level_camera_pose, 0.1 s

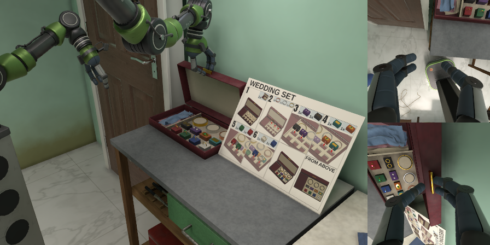R 70 456 1277, 33 91 25, 71 -42 56, 17, tips 0 -16 146, 12 17 147, -12 19 146. L -330 472 1219, 20 96 16, 62 0 -79, 50, tips 0 34 145, 12 -33 147, -12 -33 147. Camera 1514, -2 47 88, 100 4 0
R518614569533591525571458556017t500500500i500500500m500500500 L418618555520596516562500421050t500500500i500500500m500500500

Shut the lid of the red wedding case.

R517614569534591525571458556015t500502499i500498500m500498499 L418618555521596516562500421050
